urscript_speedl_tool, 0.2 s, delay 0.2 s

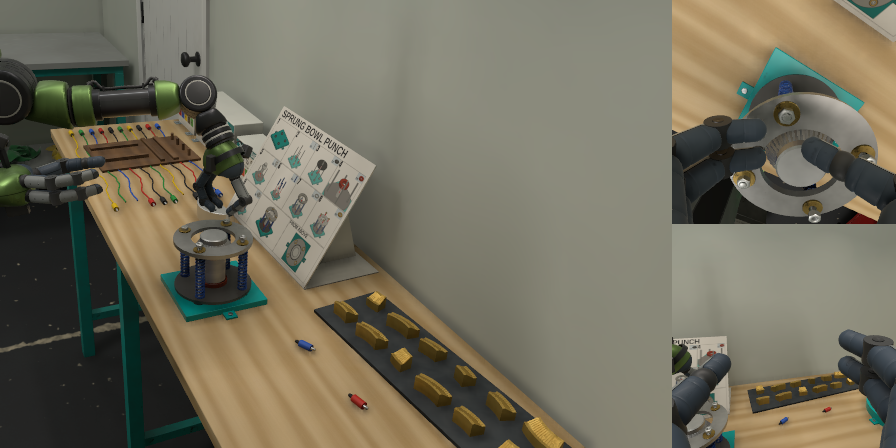R -332 424 975, 96 -17 24, 22 -9 -97, 86, tips 0 -52 146, 12 51 146, -12 51 147. L -178 625 1282, 0 100 0, 81 0 -59, 24, tips 0 21 129, 12 -21 130, -12 -20 131. Base. Camera 783, 4 44 90, 100 -9 0

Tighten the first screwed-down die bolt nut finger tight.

speedl(in_tool([0.000, 0.000, 0.000, 0.00, 0.00, 0.00]), a=5) # right
rq_move(81) # right
set_thumb([0.000, 0.000, 0.000]) # right
set_index([0.000, 0.000, 0.000]) # right
set_middle([0.000, 0.000, 0.000]) # right
speedl(in_tool([0.000, 0.000, 0.000, 0.00, 0.00, 0.00]), a=5) # left
rq_move(205) # left
set_thumb([0.000, 0.000, 0.000]) # left
set_index([0.000, 0.000, 0.000]) # left
set_middle([0.000, 0.000, 0.000]) # left
set_base([0.000, 0.000, 0.00])
